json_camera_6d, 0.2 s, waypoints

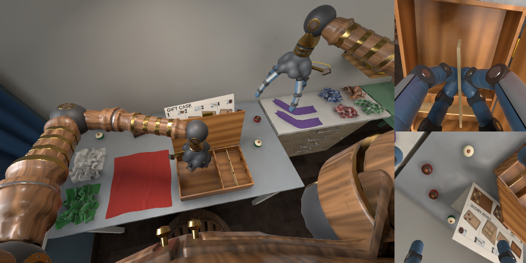R 386 -189 724, 0 56 83, -98 16 -11, 195, tips 0 -110 179, 109 0 179, 0 109 179, -109 0 179. L -4 160 773, -1 56 83, -88 -39 26, 3, tips 0 11 178, 12 -1 178, 1 -11 178, -11 1 177. Base. Camera 910, 0 -56 -83
{"right": {"position": [0.386, -0.189, 0.724], "rotation": [0.192, 0.812, -0.551, -0.981, 0.159, -0.107], "gripper": 0.195, "thumb": [0.000, -0.110, 0.179], "index": [0.109, 0.000, 0.179], "middle": [0.000, 0.109, 0.179], "ring": [-0.109, 0.000, 0.179]}, "left": {"position": [-0.004, 0.160, 0.773], "rotation": [-0.467, 0.729, -0.500, -0.884, -0.389, 0.259], "gripper": 0.003, "thumb": [0.000, 0.011, 0.178], "index": [0.012, -0.001, 0.178], "middle": [0.001, -0.011, 0.178], "ring": [-0.011, 0.001, 0.177]}, "base": [0.000, 0.000, 0.000]}

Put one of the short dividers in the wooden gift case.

{"right": {"position": [0.385, -0.189, 0.724], "rotation": [0.192, 0.813, -0.550, -0.981, 0.160, -0.107], "gripper": 0.195, "thumb": [0.000, -0.110, 0.179], "index": [0.109, 0.000, 0.179], "middle": [0.000, 0.109, 0.179], "ring": [-0.109, 0.000, 0.179]}, "left": {"position": [0.063, 0.153, 0.788], "rotation": [-0.596, 0.665, -0.449, -0.803, -0.493, 0.335], "gripper": 0.000, "thumb": [0.002, -0.011, 0.163], "index": [-0.021, 0.011, 0.152], "middle": [-0.003, 0.022, 0.152], "ring": [0.016, -0.010, 0.157]}, "base": [0.000, 0.000, 0.000]}
